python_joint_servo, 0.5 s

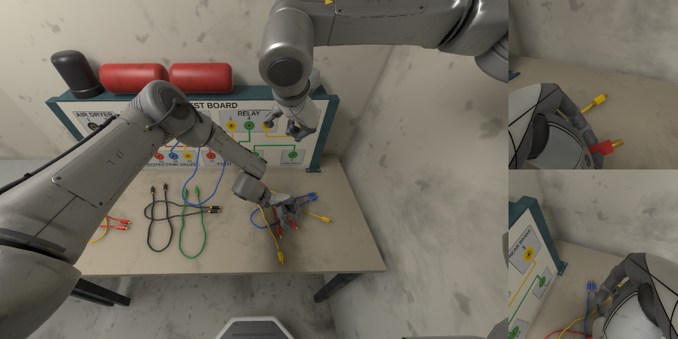R joints 102 50 -77 110 -95 99 3, 556 -81 403, 44 36 -83, 0 -92 -40, 36, tips 13 14 126, 16 86 127, 7 47 80, -11 44 71. L joints 92 13 -127 77 -130 -18 -87, 475 -143 44, -48 -33 -81, -57 82 0, 1, tips 18 -39 123, 19 -63 124, 7 -49 68, -11 -47 60. Torso joints 824. Base. Head -1 47. Camera 137 -2 702, 68 -1 -74, -1 -100 0
right.servo_j([1.774, 0.865, -1.349, 1.920, -1.651, 1.734, 0.047])
right.gripper.move(0.036)
right.move_thumb(0.013, 0.014, 0.126)
right.move_index(0.016, 0.086, 0.127)
right.move_middle(0.007, 0.047, 0.080)
right.move_ring(-0.011, 0.044, 0.071)
left.servo_j([1.608, 0.221, -2.220, 1.345, -2.268, -0.318, -1.515])
left.gripper.move(0.001)
left.move_thumb(0.018, -0.039, 0.123)
left.move_index(0.019, -0.063, 0.124)
left.move_middle(0.007, -0.049, 0.068)
left.move_ring(-0.011, -0.047, 0.060)
torso.move(0.824)
base.move(0.000, 0.000, 0.000)
head.move(-0.011, 0.821)

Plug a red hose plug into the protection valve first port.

right.servo_j([1.774, 0.865, -1.349, 1.921, -1.651, 1.734, 0.048])
right.move_thumb(0.013, 0.015, 0.126)
right.move_index(0.016, 0.087, 0.127)
left.servo_j([1.675, 0.296, -2.186, 1.464, -2.188, -0.221, -1.495])
left.gripper.move(0.000)
left.move_thumb(0.020, -0.056, 0.115)
left.move_index(0.022, -0.046, 0.115)
left.move_ring(-0.011, -0.046, 0.060)
